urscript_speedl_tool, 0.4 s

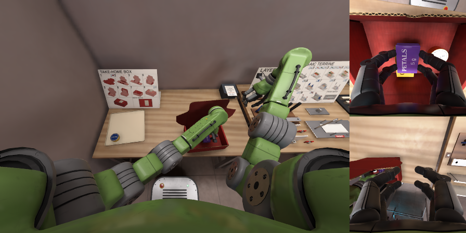R 415 513 419, -17 98 -1, 98 17 8, 30, tips 18 -23 147, 18 23 147, -18 23 147, -18 -23 147. L 206 725 305, 0 100 -1, -99 0 -10, 44, tips 18 29 146, 18 -30 146, -18 -30 146, -18 29 146. Base. Head 0 57. Camera 783, 0 84 54, 100 0 0

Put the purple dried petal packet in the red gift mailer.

speedl(in_tool([0.000, 0.001, 0.000, 0.00, 0.00, 0.00]), a=5) # right
rq_move(194) # right
set_thumb([0.000, 0.000, 0.000]) # right
set_index([0.000, 0.000, 0.000]) # right
set_middle([0.000, 0.000, 0.000]) # right
set_ring([0.000, 0.000, 0.000]) # right
speedl(in_tool([0.000, -0.001, 0.004, 0.00, 0.00, 0.00]), a=5) # left
rq_move(184) # left
set_thumb([0.000, 0.031, 0.008]) # left
set_index([0.000, -0.043, 0.012]) # left
set_middle([0.000, -0.043, 0.012]) # left
set_ring([0.000, 0.041, 0.012]) # left
set_base([0.000, 0.000, 0.000])
set_head([0.00, 0.00])
